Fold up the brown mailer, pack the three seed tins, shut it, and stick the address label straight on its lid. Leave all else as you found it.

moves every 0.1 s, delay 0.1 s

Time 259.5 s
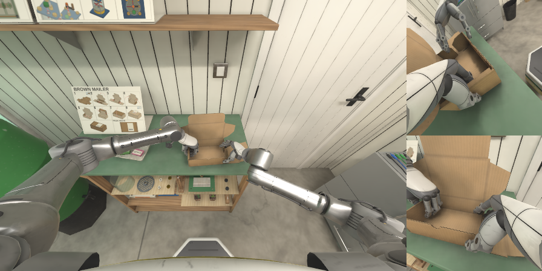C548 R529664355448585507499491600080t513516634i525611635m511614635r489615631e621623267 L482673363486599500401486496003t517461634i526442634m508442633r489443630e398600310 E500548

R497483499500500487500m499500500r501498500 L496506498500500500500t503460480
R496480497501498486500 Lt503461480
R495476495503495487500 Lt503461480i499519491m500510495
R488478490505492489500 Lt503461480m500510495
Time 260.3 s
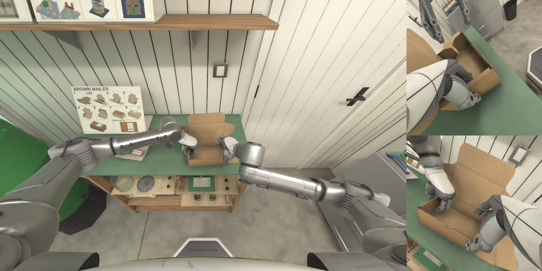C548 R520651348477597512478483596080t513516634i525611635m509613635r490613631e617618282 L482673363486599500401486496003t517461634i524442634m507442633r489443630e398600310 E500548

R482499488503493497500 Lt503461480r500503499
R489499493501496498500 Lt502461480
Lt502461480
R499500499500499500500 Lt502461480i498518492
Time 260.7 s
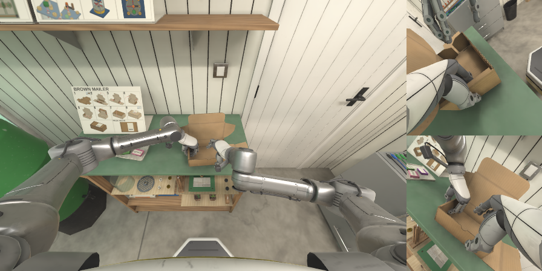C548 R513650343480597514469480593080t513516634i525611635m509613635r490613631e614619284 L482673363486599500401486496003t517461634i524442634m507442633r489443630e398600310 E500548

Lt502461480
Lt502461480i499519491
Lt502461480i500520490
Lt502461480
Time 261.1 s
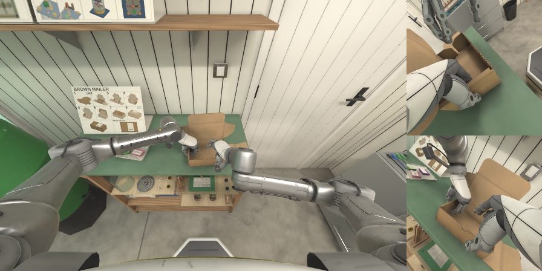C548 R513651343480597514468480593080t513516634i525611635m509613635r490613631e614619283 L482673363486599500401486496003t517461634i520442634m507442633r489443630e398600310 E500548

R499500501 Lt502461480m499510496
Lt502460480i499518491
Lt502460480
Lt502461480i500520491
